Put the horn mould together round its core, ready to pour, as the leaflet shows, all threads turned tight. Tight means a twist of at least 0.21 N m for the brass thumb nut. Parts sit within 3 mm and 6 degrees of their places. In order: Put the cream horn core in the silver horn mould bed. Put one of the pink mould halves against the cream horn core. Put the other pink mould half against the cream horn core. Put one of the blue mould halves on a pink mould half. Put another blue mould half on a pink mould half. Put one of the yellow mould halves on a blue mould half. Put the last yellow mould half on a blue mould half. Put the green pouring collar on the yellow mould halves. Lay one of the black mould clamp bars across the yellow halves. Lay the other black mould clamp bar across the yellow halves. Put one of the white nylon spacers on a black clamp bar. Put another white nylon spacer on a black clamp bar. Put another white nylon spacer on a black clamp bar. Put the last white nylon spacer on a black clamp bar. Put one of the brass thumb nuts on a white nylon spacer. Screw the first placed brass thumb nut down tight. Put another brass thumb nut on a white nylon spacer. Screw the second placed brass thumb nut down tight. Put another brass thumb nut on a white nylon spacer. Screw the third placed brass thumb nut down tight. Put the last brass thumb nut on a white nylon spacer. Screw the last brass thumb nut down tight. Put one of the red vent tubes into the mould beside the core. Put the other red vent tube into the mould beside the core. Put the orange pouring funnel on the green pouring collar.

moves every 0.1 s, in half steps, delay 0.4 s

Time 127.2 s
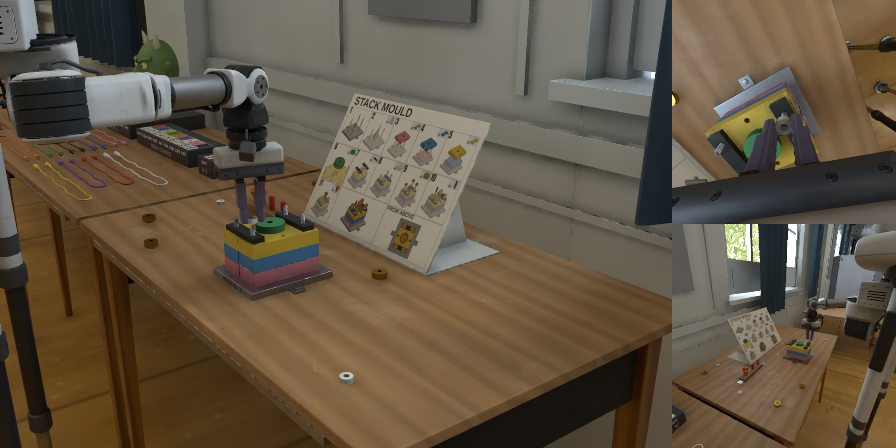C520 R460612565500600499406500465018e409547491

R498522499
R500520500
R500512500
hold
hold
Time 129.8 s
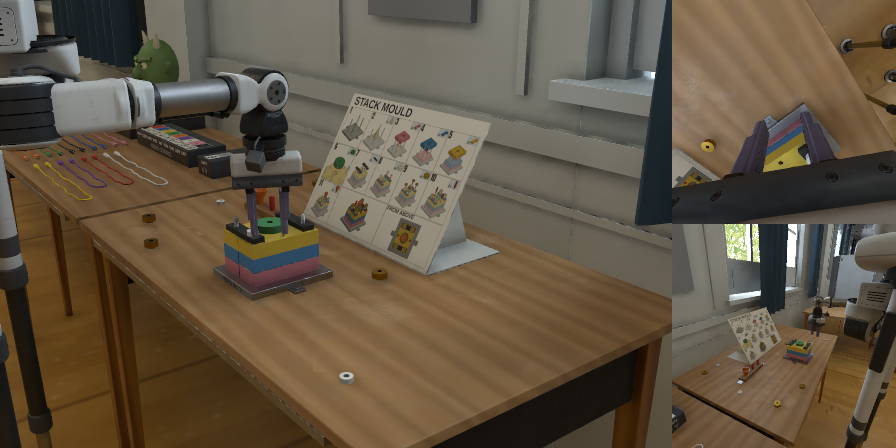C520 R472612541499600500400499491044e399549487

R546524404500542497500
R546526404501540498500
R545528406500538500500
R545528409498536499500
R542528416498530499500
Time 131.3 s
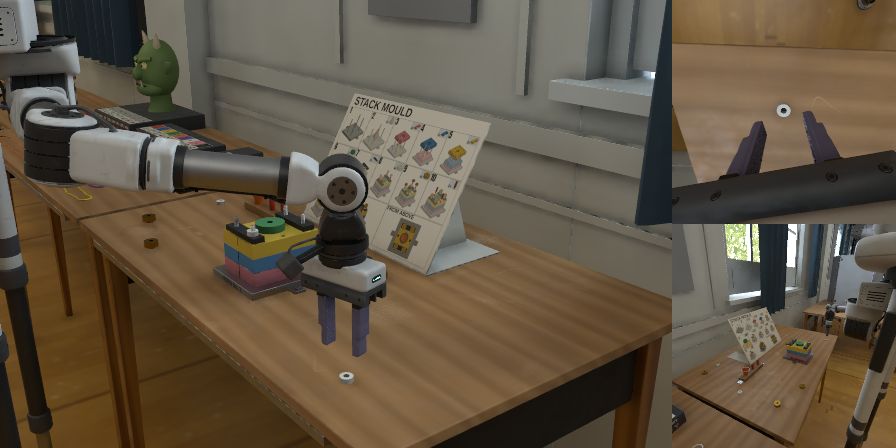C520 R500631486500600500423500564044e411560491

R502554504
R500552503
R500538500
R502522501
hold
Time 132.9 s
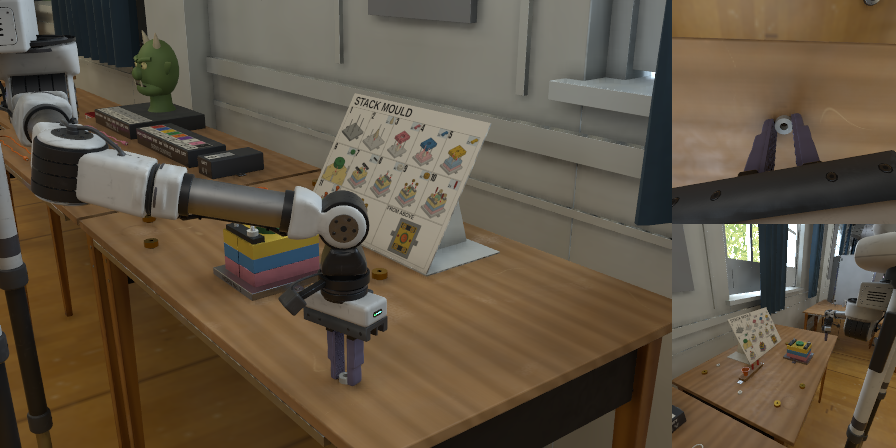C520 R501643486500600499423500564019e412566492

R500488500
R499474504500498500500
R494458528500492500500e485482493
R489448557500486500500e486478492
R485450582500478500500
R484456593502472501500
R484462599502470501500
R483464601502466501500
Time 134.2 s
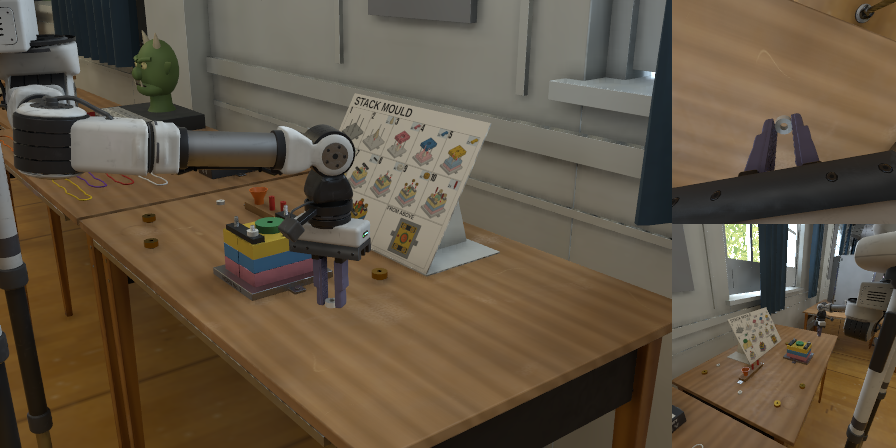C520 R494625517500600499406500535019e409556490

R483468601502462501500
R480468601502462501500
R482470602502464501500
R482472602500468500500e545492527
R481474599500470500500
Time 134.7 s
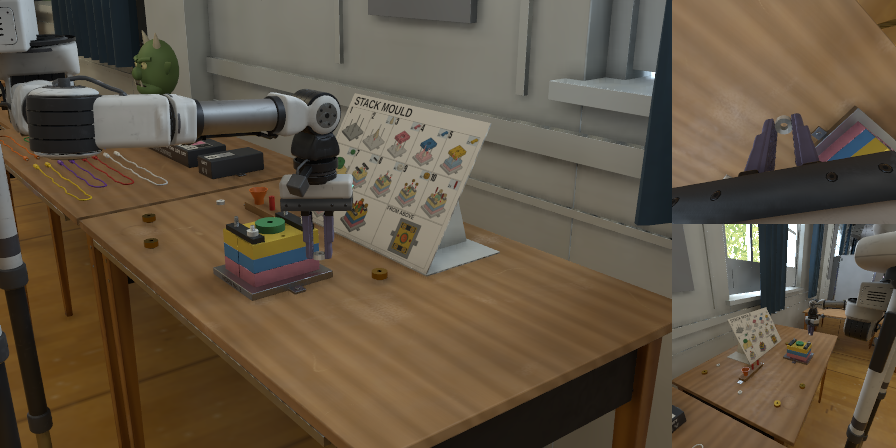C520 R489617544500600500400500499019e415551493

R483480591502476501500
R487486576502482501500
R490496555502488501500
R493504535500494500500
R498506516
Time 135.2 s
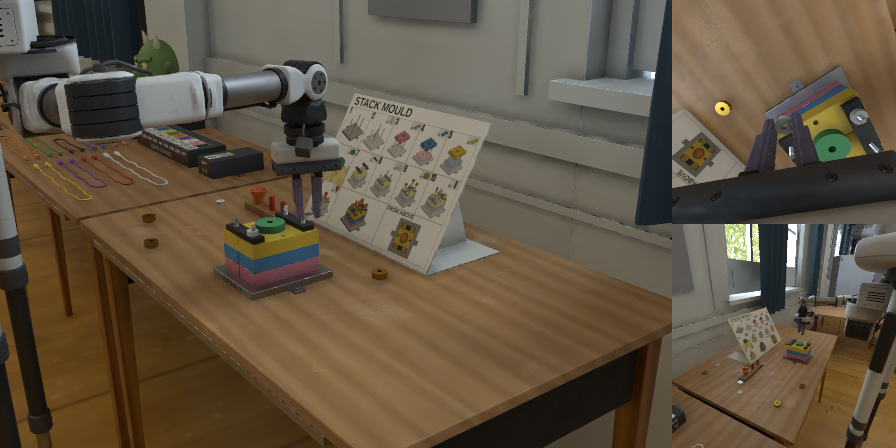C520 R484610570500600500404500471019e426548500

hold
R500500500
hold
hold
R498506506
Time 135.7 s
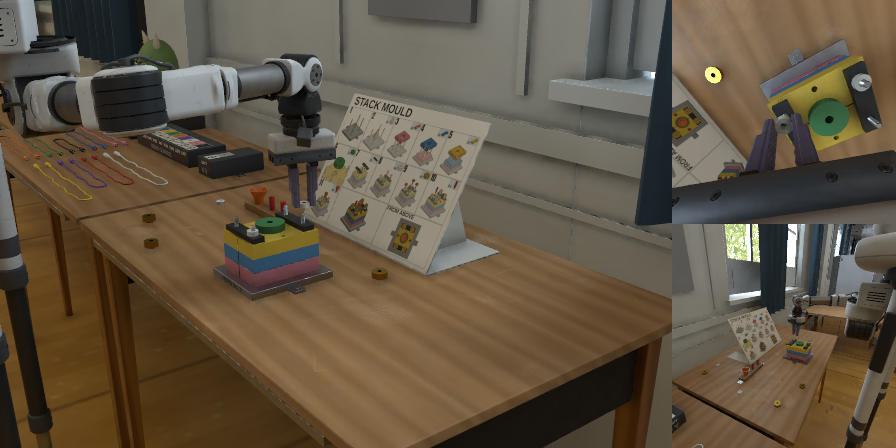C520 R482610578500600500406500465019e431547504

R497512510
R497514510
R498512506
R498510503
R499508502
R500508500498500499500
R501510498
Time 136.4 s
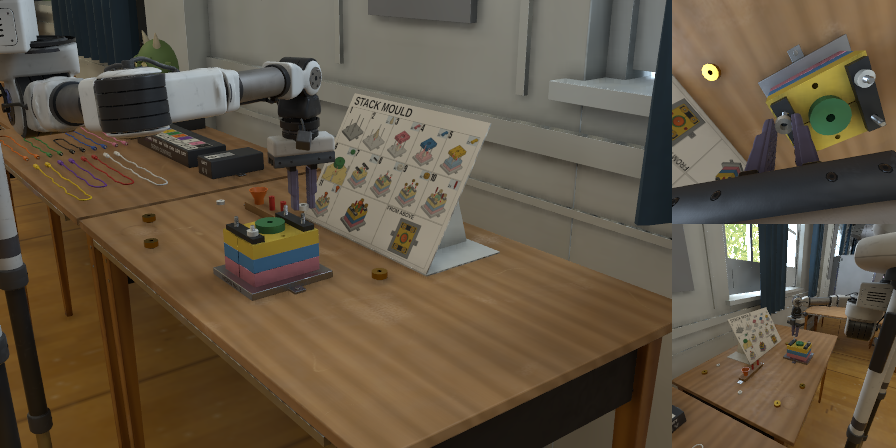C520 R482612580500600500406499465019e432548505

R500516500
R500522500
R500520500
R500512500
hold
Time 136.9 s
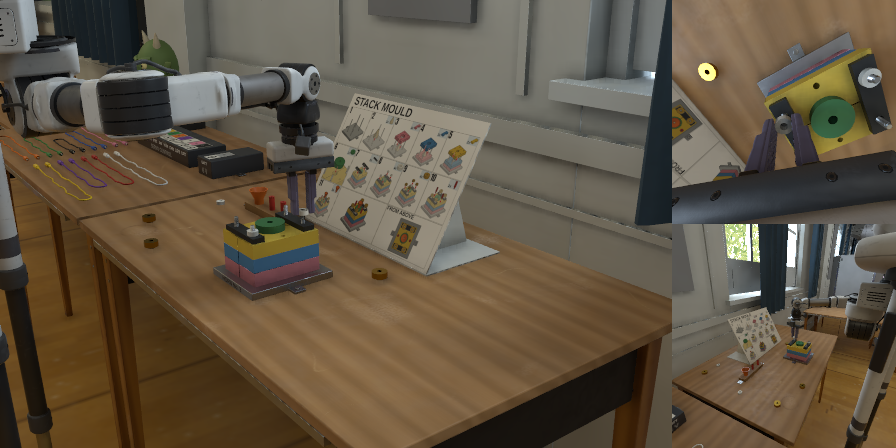C520 R482614580500600499406500465019e432550505

R500502500
hold
hold
R500502500500500500510
R500502500500500500508
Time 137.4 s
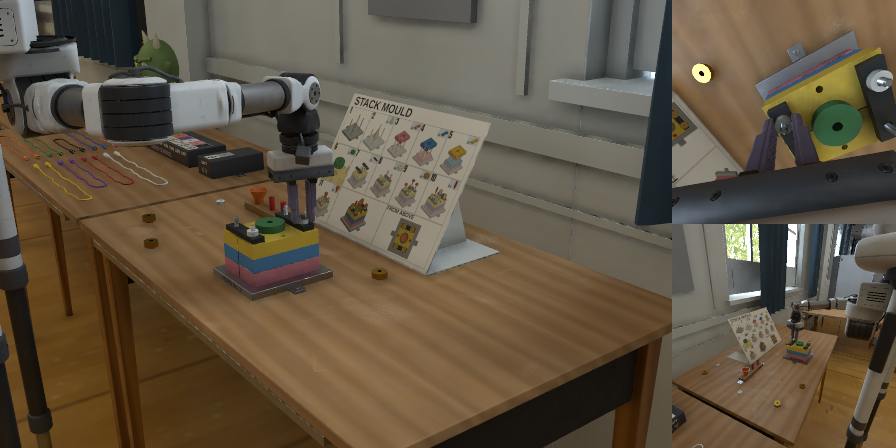C520 R482618580500600499406500465019e432551505

hold
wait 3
R500492500
R500480500
R499460502
R497438508
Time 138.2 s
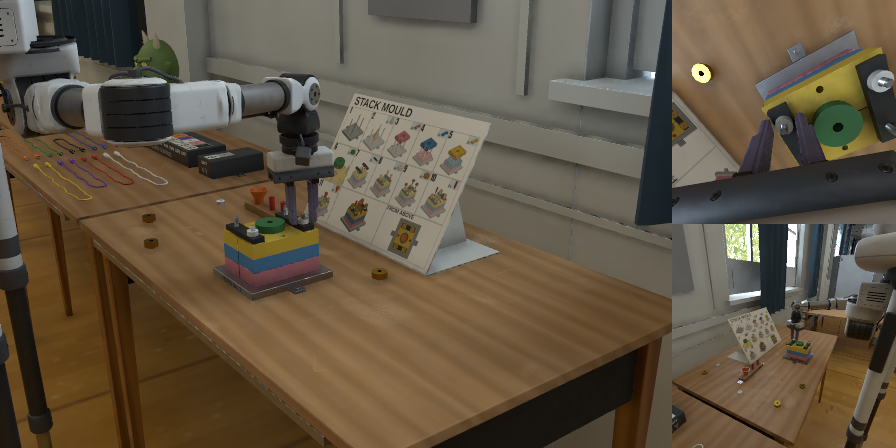C520 R482618580500600499406500465027e432551505

R485444529500494500500
R470480562500488500500
R458510587500484500517
R454520596500480500500
R454520596500478500500
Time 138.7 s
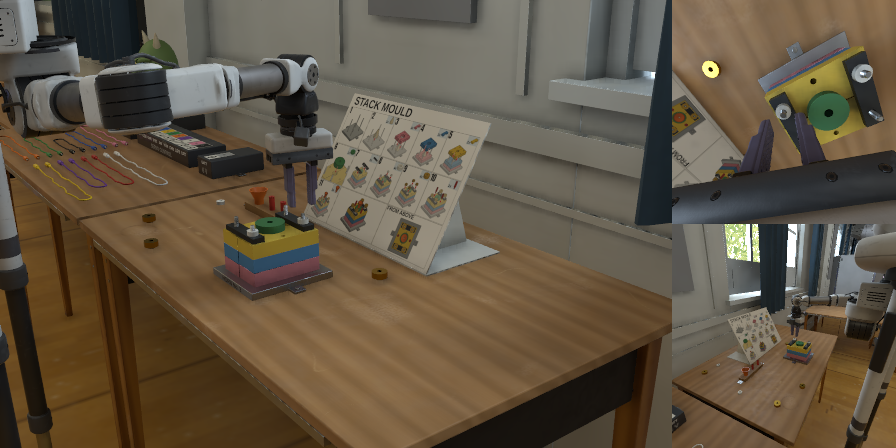C520 R480607583500600499407500464027e433545506

R452518595502476501500
R452518595502472501500
R452518595500470500500e552514573
R452518595500470500500e550514579
R454518596500470500500e548516585
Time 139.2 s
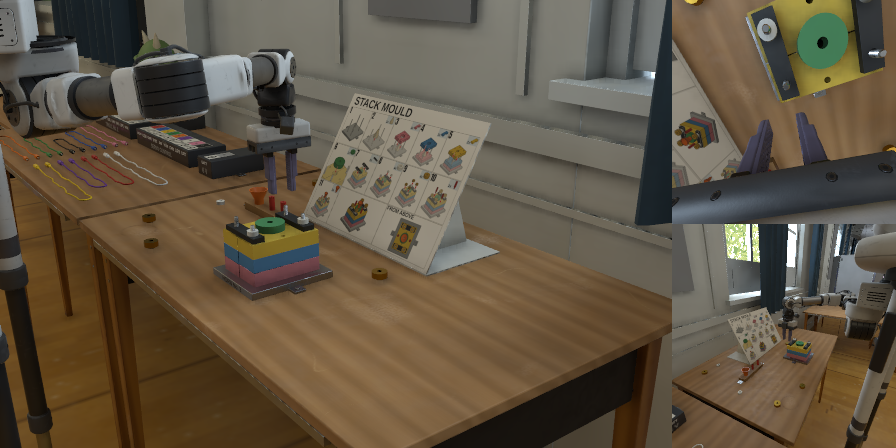C520 R468611607500600499415500448043e445546519

R455518594502470501500e542512593
R452518595502468501500e537512597
R454518593500468500500e531514600
R454518593500468500500
R452518595502470501500
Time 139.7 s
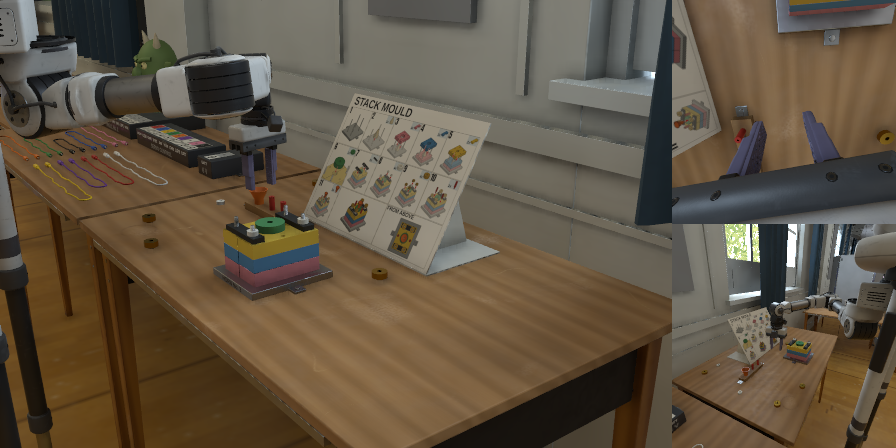C520 R455616631500600499433500426044e458549542

R452516595503470500500
R454518593501472498500
R455520594500474500500
R455520594502476501500
R454520593502476501500
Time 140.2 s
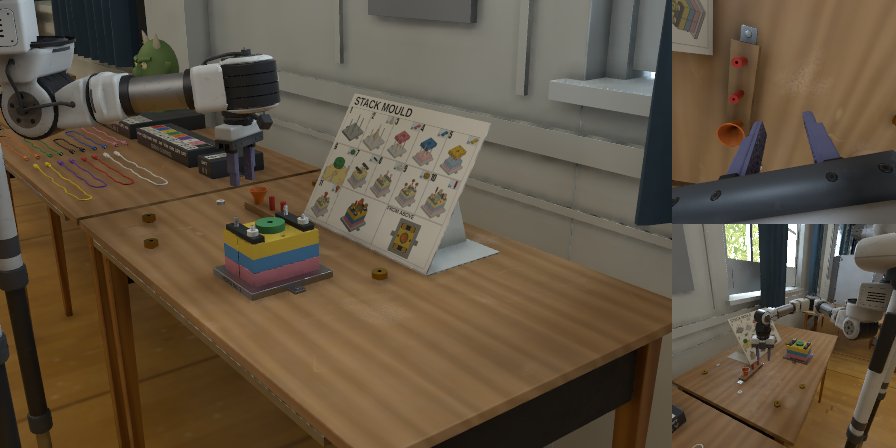C520 R443620656500600500456500410044e464552569

R457522585500480500500
R463524575501484498500
R472524556503490500500
R482520537502494501500
R490514520500496500500
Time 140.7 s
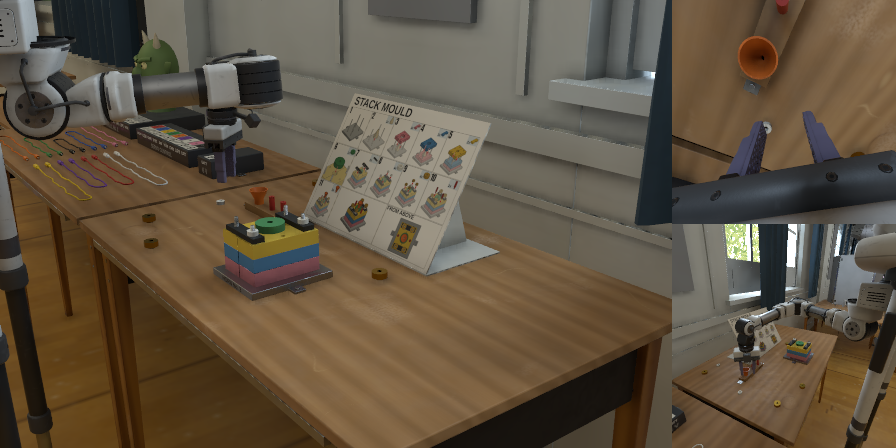C520 R431626680500600499477499403044e462556596

R497508508
hold
hold
hold
R501520496
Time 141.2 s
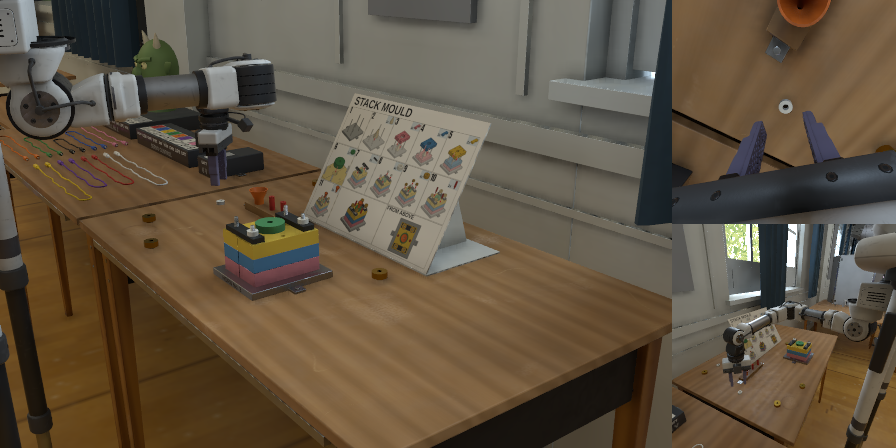C520 R426631689500600500483500401044e459559606

R502542494
R501554496
R501550498
R500538500
R500522500
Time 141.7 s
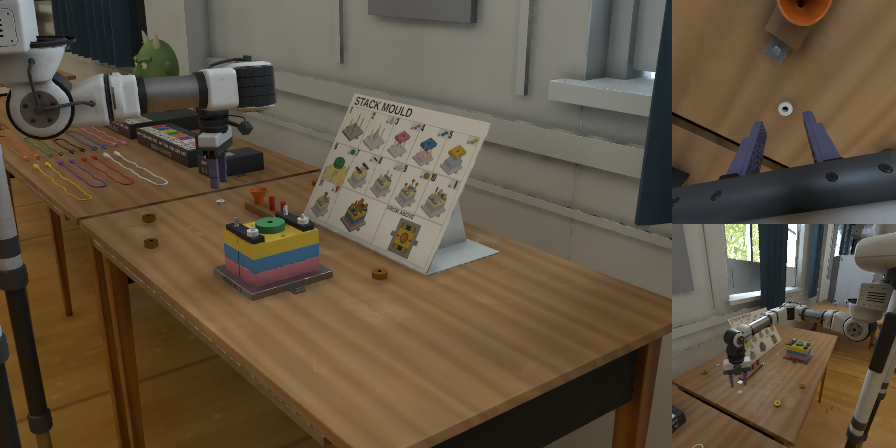C520 R426635688500600500483500401044e459561605

hold
R500502500
R500500500500500500460
R500500500500500500460
R500500500500500500460
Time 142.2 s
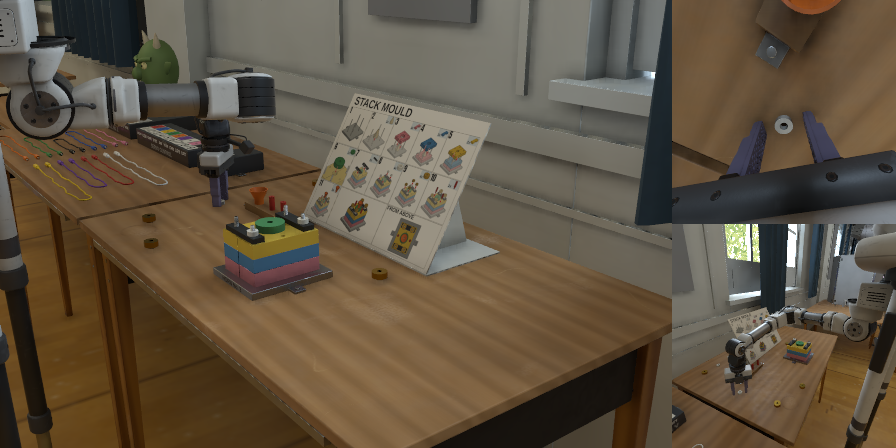C520 R426643688500600500483500401044e459565606

hold
hold
R500500500500500500469
hold
hold
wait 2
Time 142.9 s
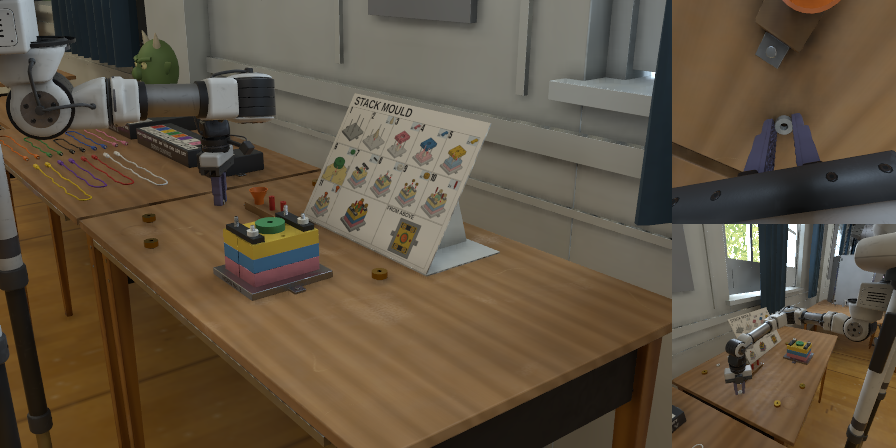C520 R426643688500600500483500401019e459565606

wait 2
R500488500
R504476495
R514460473500504500500
R526450444500510500500e520480437
R537450422500516500500e525478416
R543458412500518500500e521474400
R545466406499520502500
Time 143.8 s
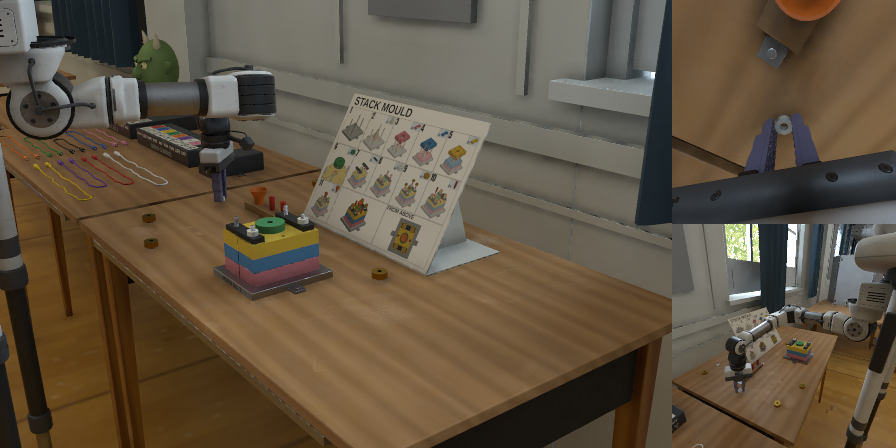C520 R427640687500600500483500401019e459564605

R546468404499522502500
R546472404499522502500
R546472404500524500500
R546472404500526500500
R545472403497526500500
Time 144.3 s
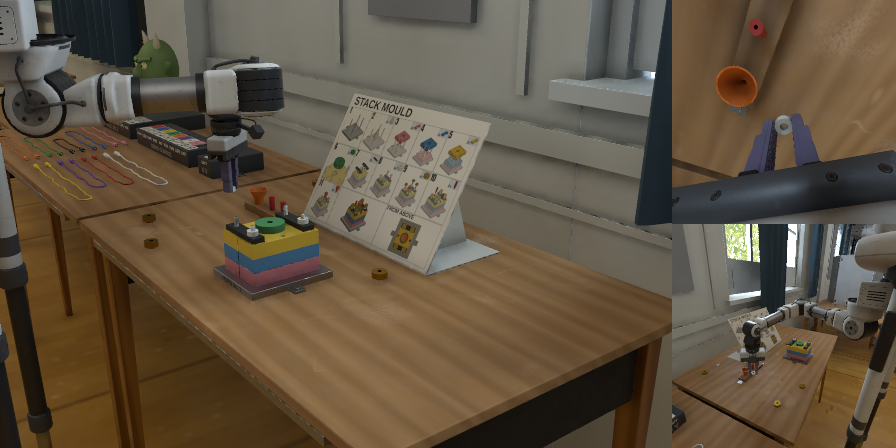C520 R438628663500600500466500406019e465556577

R546472404497526500500
R546472404500526500500
R546470404500526500500
R546470404500526500500e455492405
R546472404499524502500e452492412
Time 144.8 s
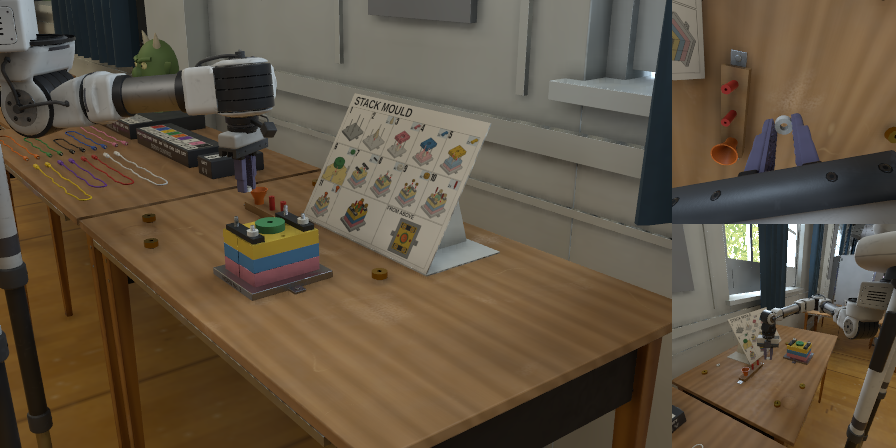C520 R451620638500600500445500416019e461550549

R546474404499524502500
R546474404498522499500
R545478406498520499500
R540482415500514500500
R533490427500510500500
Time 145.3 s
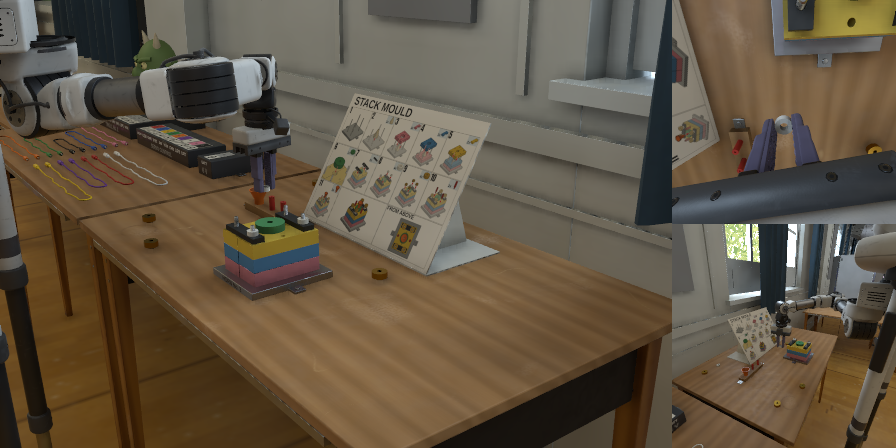C520 R463612613499600501427500431019e449547523

R525500448500508500500
R516506467
R508506483
hold
hold
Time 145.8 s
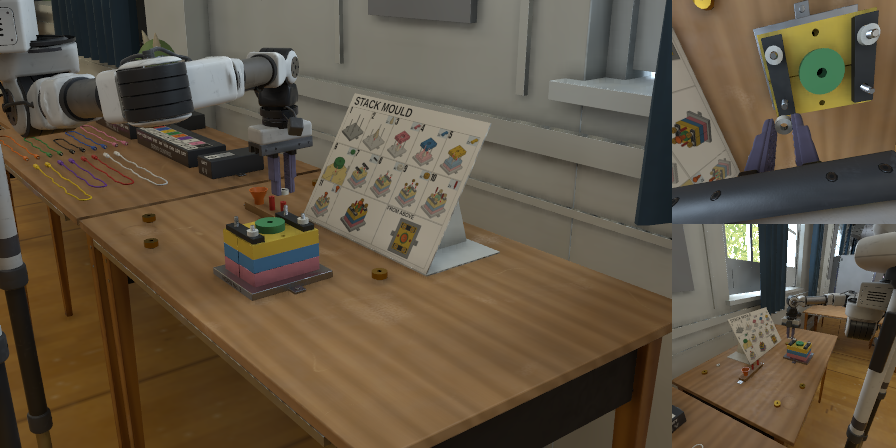C520 R473609593500600501419500441019e437546509

hold
R498506506498500499500
R494512511
R493514510
R495514506
R498510503
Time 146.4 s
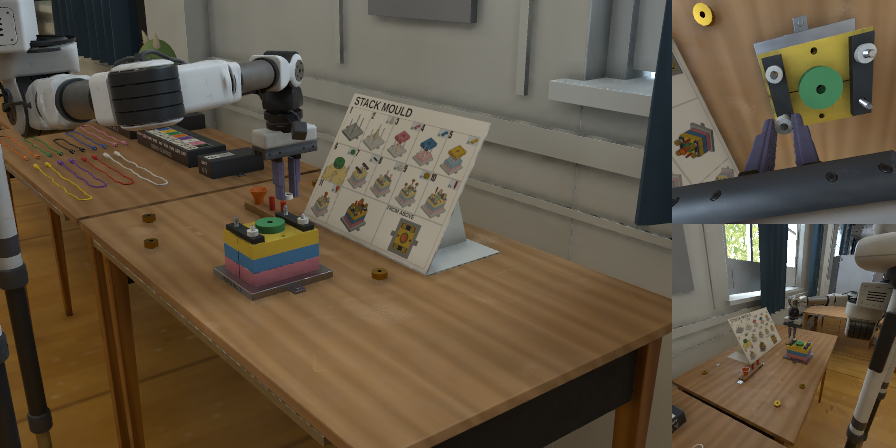C520 R474610591500600501419500442019e436546509

R499508502
R500508500
R500512500
R502516501
R500520500
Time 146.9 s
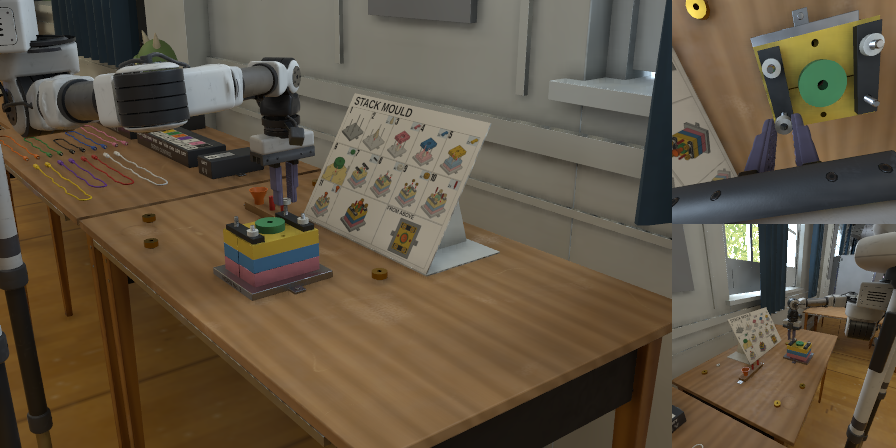C520 R473613592500600500419500442019e437547509

R500518500498500499500
R500514500
hold
hold
R500502500500500500510
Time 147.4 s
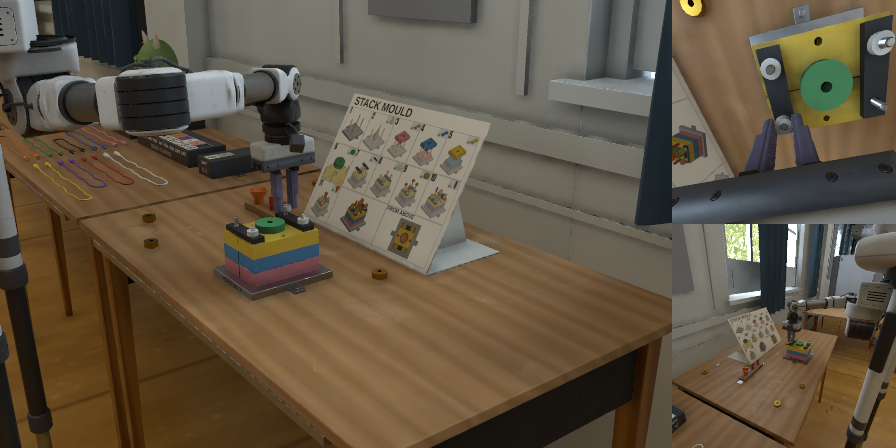C520 R473617592500600500419500442019e437549509

R500502500500500500508
hold
hold
R500496500
R500484500
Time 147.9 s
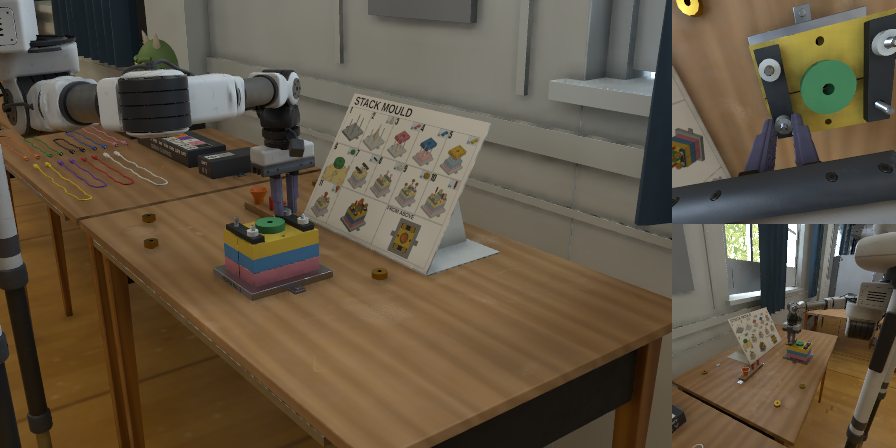C520 R473618592501600499419500442019e438549510

R500470500
R500448510
R502434524500498500517
R502452560500494500500
R504484594498492499500
